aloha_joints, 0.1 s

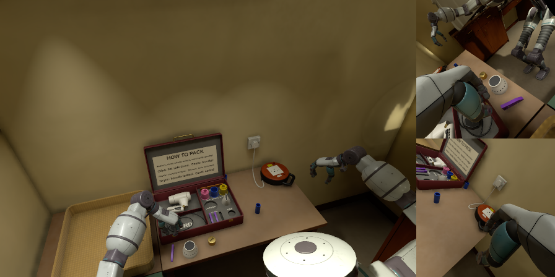R joints 122 83 -70 100 98 -68 -9, 709 -520 226, 1 0 -100, 90 44 1, 58, tips 22 19 153, 30 97 155, 5 97 155. L joints 112 65 -69 94 120 -89 -76, 683 357 113, 1 0 -100, 26 97 0, 17, tips 22 -39 153, 30 -77 154, 6 -76 154. Torso joints 274. Base. Camera -149 355 1249, 80 -20 -57, -27 -96 -3
[1.958, 1.141, -1.208, 1.645, 2.100, -1.550, -1.318, 0.14, 0.022, -0.039, 0.153, 0.030, -0.077, 0.154, 0.006, -0.076, 0.154, 2.134, 1.443, -1.223, 1.741, 1.702, -1.194, -0.155, 0.48, 0.022, 0.019, 0.153, 0.030, 0.097, 0.155, 0.005, 0.097, 0.155, 0.274, 0.000, 0.000, 0.000]

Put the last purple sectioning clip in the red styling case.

[1.947, 1.152, -1.208, 1.659, 2.102, -1.547, -1.321, 0.15, 0.021, -0.039, 0.153, 0.030, -0.078, 0.154, 0.006, -0.078, 0.154, 2.135, 1.443, -1.222, 1.742, 1.702, -1.195, -0.154, 0.48, 0.022, 0.019, 0.153, 0.030, 0.097, 0.155, 0.005, 0.097, 0.155, 0.274, 0.000, 0.000, 0.000]
